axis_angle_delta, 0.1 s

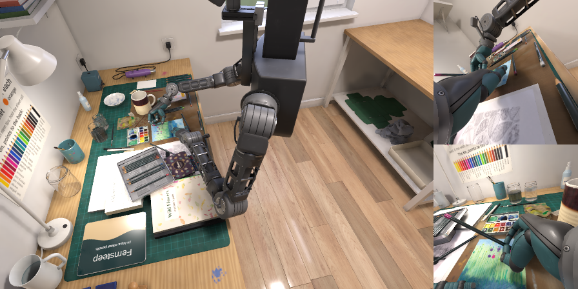R 594 -53 770, -23 67 -70, 95 32 -1, 0, tips 17 37 105, 19 53 108, 7 45 63, -10 43 56. L 424 -3 726, 19 -18 -97, -71 66 -26, 21, tips 55 -104 75, 24 -134 108, 5 -146 109, -15 -135 107. Base. Camera 23 804 1678, 18 -64 -75, -98 -22 -5

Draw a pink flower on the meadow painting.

right position: -0.1 0.0 -0.1; thumb: 0.3 1.6 -1.1; index: 0.3 -1.4 -0.9; ring: 0.0 0.0 0.0
left position: -0.4 0.3 -1.2; rotation: 0.66 0.75 0.03 3.4; gripper: 0.6; thumb: 0.0 0.0 0.0; index: 0.0 0.9 0.7; middle: 0.0 0.2 0.2; ring: 0.0 0.4 0.3
